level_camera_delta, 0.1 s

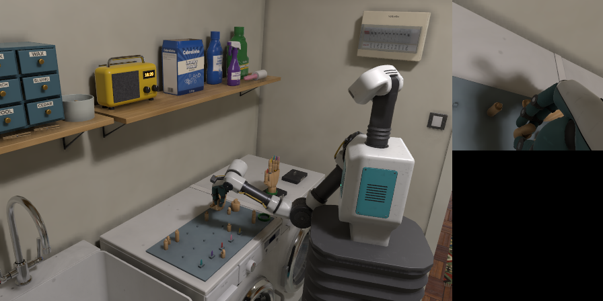R -7 799 1456, 0 100 -1, -55 1 83, 9, tips 15 34 124, 24 58 125, 6 58 126, -10 42 56, -22 41 51. Base. Camera 1761, 1 35 94, 100 -3 0

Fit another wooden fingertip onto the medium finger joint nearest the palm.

R480500507500527499491t501514496i499494498m500492497r500500500l501499501 B500500500
